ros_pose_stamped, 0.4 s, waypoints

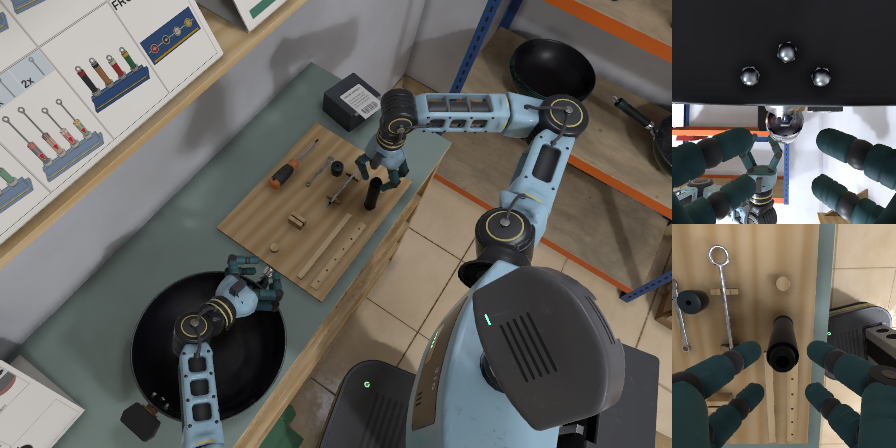R 328 -414 161, 0 0 -100, -97 24 0, 32, tips 19 -24 131, 19 24 131, -19 25 131, -19 -24 131. L 471 -113 126, -24 -89 -37, 96 -26 0, 39, tips 19 28 112, 19 -27 112, -19 -27 112, -19 27 112. Base. Camera 275 225 1090, 9 -46 -88, -93 -36 9
right_pose: {position: {x: 0.3280, y: -0.4142, z: 0.1606}, orientation: {x: -0.616, y: 0.788, z: 0.001, w: 0.002}}
right_gripper: {position: 0.0324}
right_thumb: {thumb_x: 0.0186, thumb_y: -0.0241, thumb_z: 0.1310}
right_index: {index_x: 0.0186, index_y: 0.0245, index_z: 0.1307}
right_middle: {middle_x: -0.0186, middle_y: 0.0246, middle_z: 0.1307}
right_ring: {ring_x: -0.0186, ring_y: -0.0238, ring_z: 0.1309}
left_pose: {position: {x: 0.4707, y: -0.1134, z: 0.1262}, orientation: {x: 0.658, y: 0.504, z: -0.445, w: 0.339}}
left_gripper: {position: 0.0386}
left_thumb: {thumb_x: 0.0186, thumb_y: 0.0276, thumb_z: 0.1119}
left_index: {index_x: 0.0186, index_y: -0.0272, index_z: 0.1121}
left_middle: {middle_x: -0.0186, middle_y: -0.0269, middle_z: 0.1115}
left_ring: {ring_x: -0.0186, ring_y: 0.0272, ring_z: 0.1120}
base: {forward: 0.0000, left: 0.0000, turn_left: 0.000}

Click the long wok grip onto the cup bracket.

right_pose: {position: {x: 0.3289, y: -0.4141, z: 0.1109}, orientation: {x: -0.616, y: 0.788, z: 0.003, w: 0.000}}
right_gripper: {position: 0.0280}
right_thumb: {thumb_x: 0.0186, thumb_y: -0.0235, thumb_z: 0.1316}
right_index: {index_x: 0.0186, index_y: 0.0234, index_z: 0.1311}
right_middle: {middle_x: -0.0186, middle_y: 0.0235, middle_z: 0.1310}
right_ring: {ring_x: -0.0186, ring_y: -0.0229, ring_z: 0.1312}
left_pose: {position: {x: 0.4663, y: -0.1311, z: 0.1163}, orientation: {x: 0.658, y: 0.504, z: -0.445, w: 0.339}}
left_gripper: {position: 0.0338}
left_thumb: {thumb_x: 0.0186, thumb_y: 0.0246, thumb_z: 0.1108}
left_index: {index_x: 0.0186, index_y: -0.0256, index_z: 0.1098}
left_middle: {middle_x: -0.0186, middle_y: -0.0251, middle_z: 0.1101}
left_ring: {ring_x: -0.0186, ring_y: 0.0256, ring_z: 0.1097}
